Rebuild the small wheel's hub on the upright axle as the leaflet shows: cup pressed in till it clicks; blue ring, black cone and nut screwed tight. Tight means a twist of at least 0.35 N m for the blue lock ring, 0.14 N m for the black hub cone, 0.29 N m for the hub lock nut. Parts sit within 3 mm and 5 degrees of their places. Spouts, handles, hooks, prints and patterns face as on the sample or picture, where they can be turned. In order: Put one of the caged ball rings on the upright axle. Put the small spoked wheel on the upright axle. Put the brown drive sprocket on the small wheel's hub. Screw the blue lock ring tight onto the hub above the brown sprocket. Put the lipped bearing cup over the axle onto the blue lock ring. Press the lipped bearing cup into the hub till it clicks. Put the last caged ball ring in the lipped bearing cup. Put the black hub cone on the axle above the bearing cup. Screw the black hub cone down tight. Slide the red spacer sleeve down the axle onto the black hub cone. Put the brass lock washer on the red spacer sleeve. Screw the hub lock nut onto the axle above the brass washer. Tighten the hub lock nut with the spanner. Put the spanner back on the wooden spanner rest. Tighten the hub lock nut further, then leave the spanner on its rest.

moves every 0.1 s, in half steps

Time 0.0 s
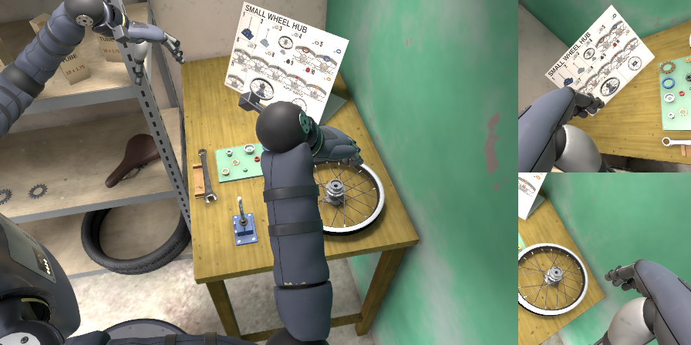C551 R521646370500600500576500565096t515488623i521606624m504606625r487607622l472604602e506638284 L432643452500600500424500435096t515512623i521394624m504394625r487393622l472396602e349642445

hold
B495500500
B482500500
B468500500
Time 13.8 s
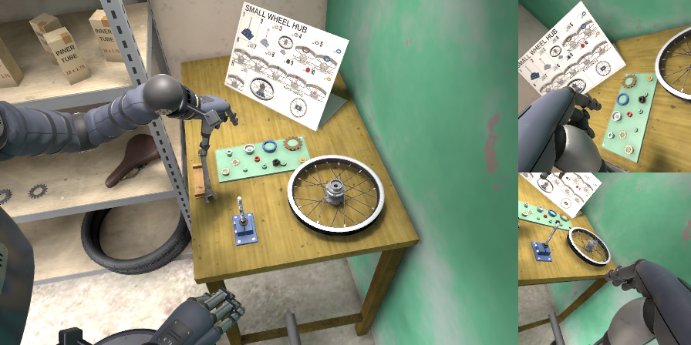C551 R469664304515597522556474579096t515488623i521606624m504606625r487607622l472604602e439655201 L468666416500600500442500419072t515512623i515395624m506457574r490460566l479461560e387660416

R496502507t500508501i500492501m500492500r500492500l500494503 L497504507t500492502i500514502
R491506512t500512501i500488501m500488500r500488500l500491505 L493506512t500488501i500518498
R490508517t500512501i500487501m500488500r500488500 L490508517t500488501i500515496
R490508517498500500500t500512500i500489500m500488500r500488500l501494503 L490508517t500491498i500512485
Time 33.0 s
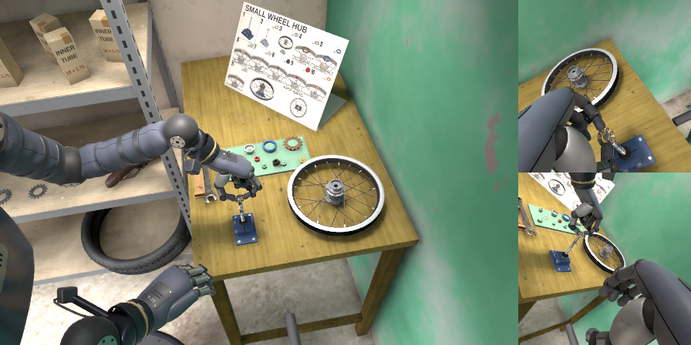C551 R458674322515597520556474579045t515517624i521577625m504577625r488577622l473580609e436669220 L478692388500597475401496484009t517470607i518438608m506455562r490457556l478459551e379671401

L500520500496500501500
L500542500494500499500t500493495i501507498
L500550500494500499500
L500550500494500499500
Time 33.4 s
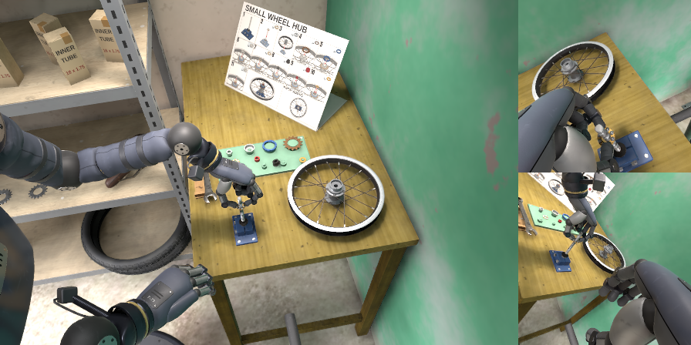C551 R458674322515597520556474579045t515517624i521577625m504577625r488577622l473580609e436669220 L478700387500596471401495484009t517470607i518438608m506455562r490457556l478459551e377672399

L500550500
L498550500
L500548500
L500544500
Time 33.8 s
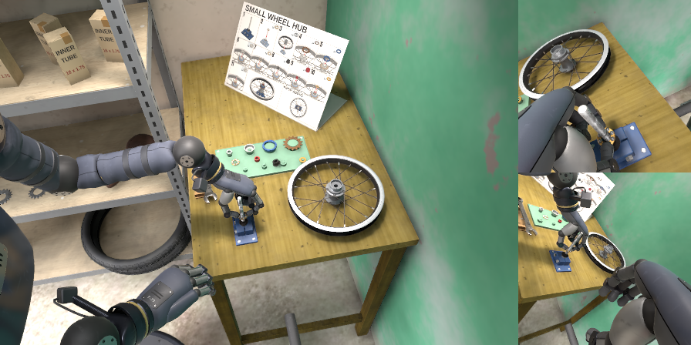C551 R458674322515597520556474579045t515517624i521577625m504577625r488577622l473580609e436669220 L478711387500595470401495484009t517470607i518438608m506455562r490457556l478459551e375674396

L500532500
L500520500
L500510500
hold
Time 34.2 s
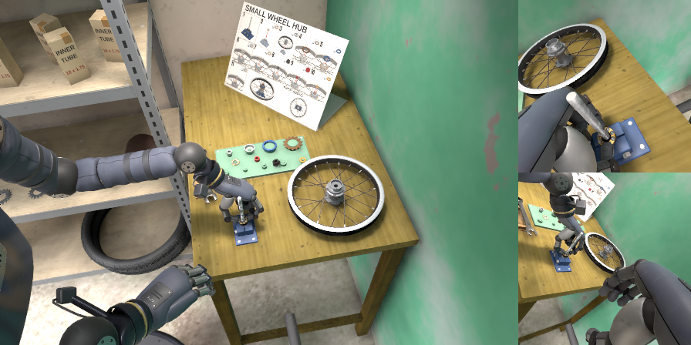C551 R457674322516597520556474579045t515517624i521577625m504577625r488577622l473580609e436669220 L478715387501595470401495484009t517470607i518438608m506455562r490457556l478459551e375674395

hold
hold
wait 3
Lt500496497i501504499
Lt500499500i500501500
